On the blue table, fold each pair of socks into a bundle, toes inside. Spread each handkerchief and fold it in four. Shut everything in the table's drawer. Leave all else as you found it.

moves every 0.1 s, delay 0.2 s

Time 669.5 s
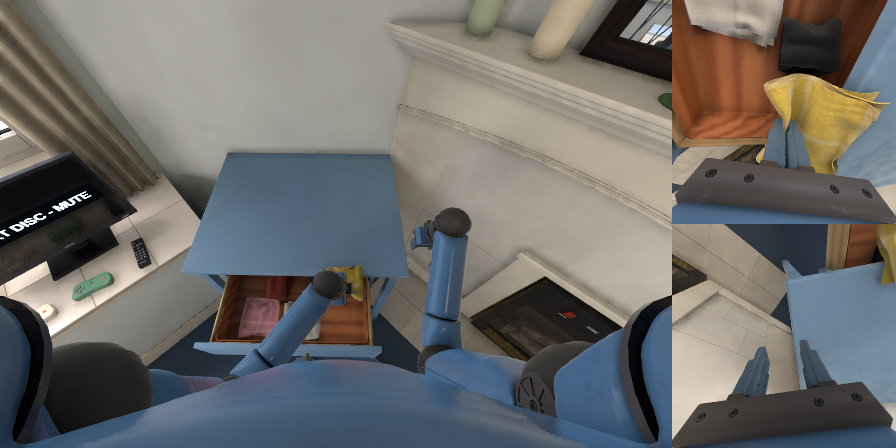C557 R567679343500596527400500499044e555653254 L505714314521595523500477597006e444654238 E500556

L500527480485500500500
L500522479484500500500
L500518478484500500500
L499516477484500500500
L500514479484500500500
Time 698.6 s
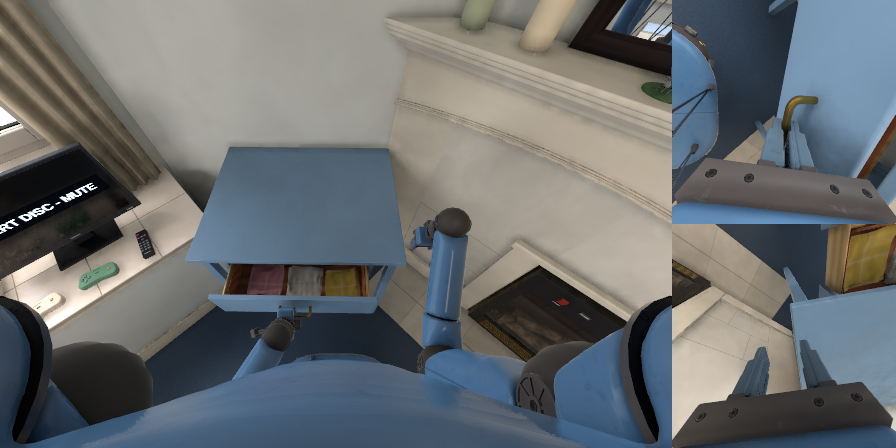C557 R566678343500596527400500499044e555653255 L459731302500588548500452588010e430647206 E500556

L501497532505499499500
L501497531505499499500
L501497529504499500500
L501497527504499500500
L501497525504499500500
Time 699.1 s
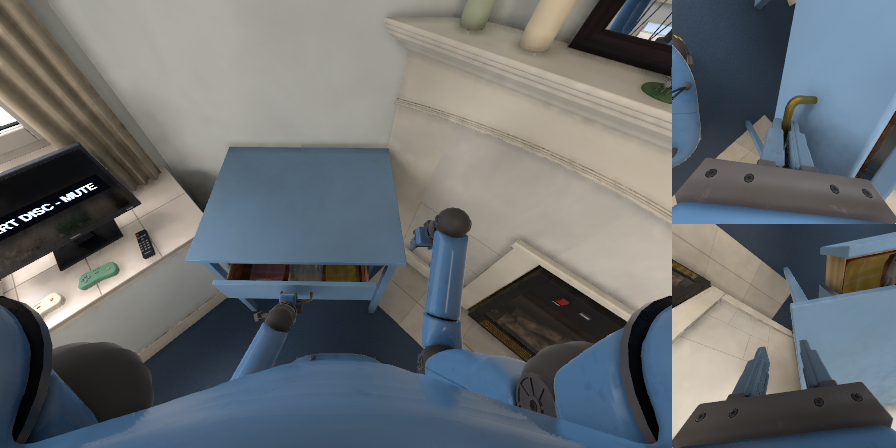C557 R566679343500596527400500499044e555653255 L459731315500586551499449586010e436650214 E500556

L501497522
L501497520
L501497519
L501497518
L501497516
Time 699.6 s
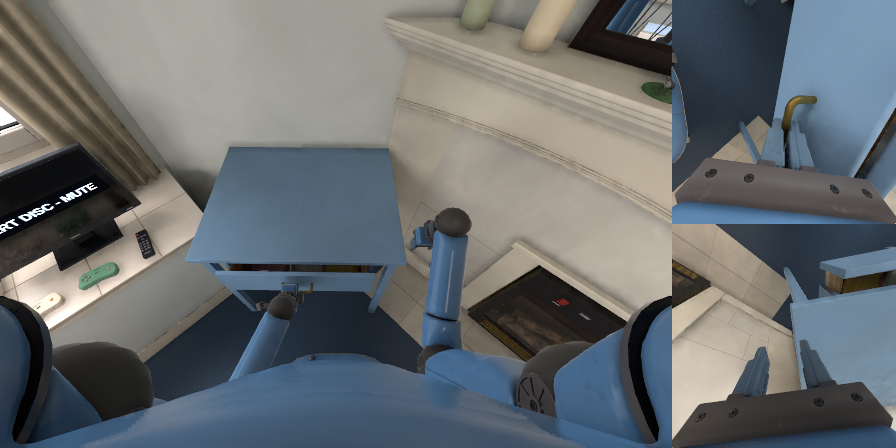C557 R566678343500596527400500499044e555653255 L459731323500585553500447585010e439652220 E500556

L501497512
L501497510
hold
hold
hold
L501497508
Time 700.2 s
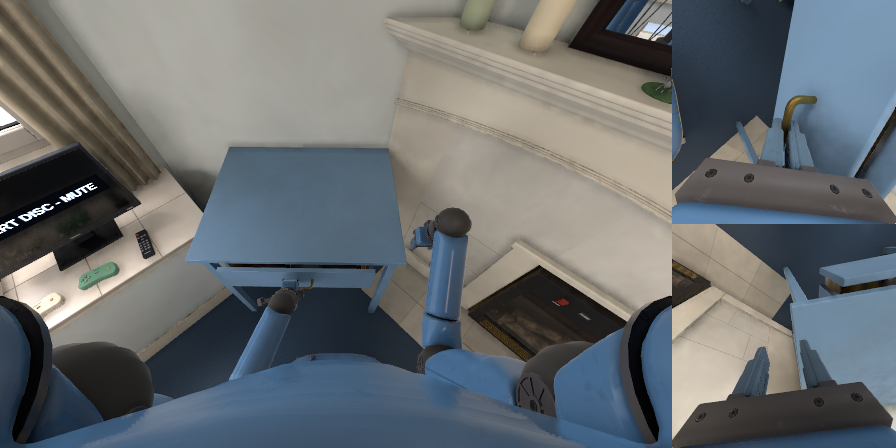C557 R567678343500596527400500499044e555653255 L459731326500585553500447585010e440653223 E500556

L501497510
L501497512
L501497513
L501497512
L501497512
L501497512
L501497512
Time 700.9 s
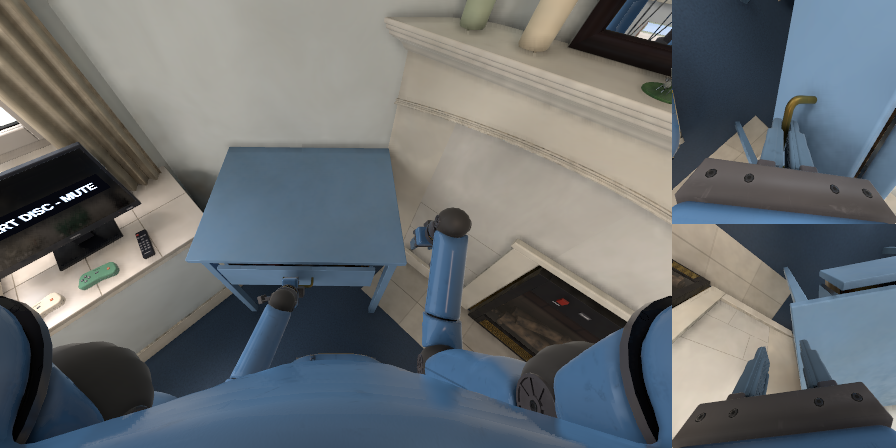C557 R567678343500596527400500499044e555653255 L459731328500585553500447585010e441653225 E500556

L501497512
L501497513
L501497512
L501497512
L501497512
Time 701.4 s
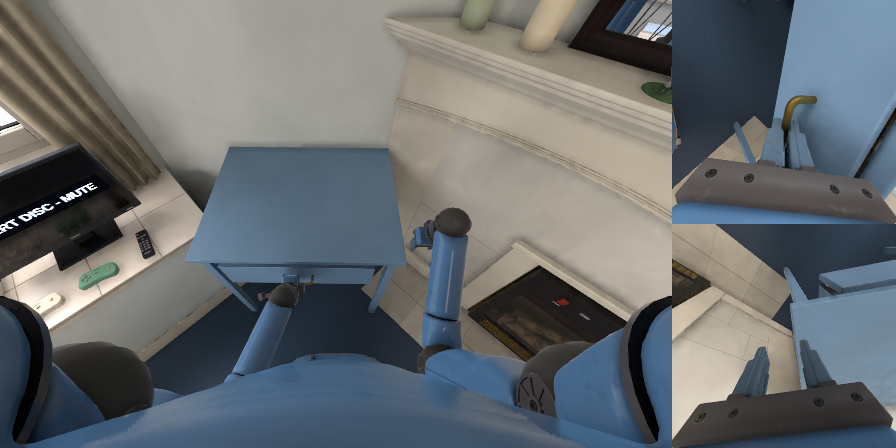C557 R567678343500596527400500499044e555653255 L459731331500585553500447585010e442653227 E500556

L501497512
L501497512
L501497512
L501497512
L501497513
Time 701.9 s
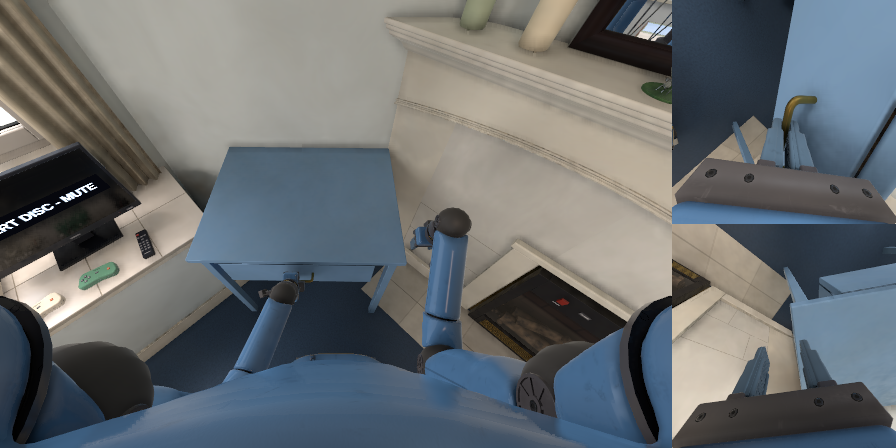C557 R567678343500596527400500499044e555653255 L459731333500585553500447585010e442654229 E500556

L501497515
L501497517
hold
L500501502500500500500
hold
